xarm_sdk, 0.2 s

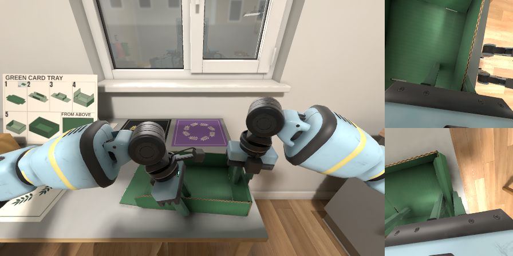R 531 -140 825, 2 7 -100, -9 -99 -7, 20. L 482 19 797, -4 -35 -94, -100 8 1, 43. Base. Head 0 31. Camera 248 0 1174, 85 0 -52, 0 -100 0
right.set_servo_cartesian([531.1, -140.2, 825.4, -176.1, -0.6, -4.9])
right.set_gripper_position(154)
left.set_servo_cartesian([481.9, 18.5, 797.3, 179.6, -20.3, -94.7])
left.set_gripper_position(330)
base.move(0.0, 0.0, 0.0)
head.move(-0.1, 31.5)

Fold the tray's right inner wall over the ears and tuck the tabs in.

right.set_servo_cartesian([531.2, -142.3, 822.4, -177.9, -0.3, -4.9])
right.set_gripper_position(108)
left.set_servo_cartesian([482.0, 18.6, 787.4, 178.5, -20.0, -94.4])
left.set_gripper_position(332)
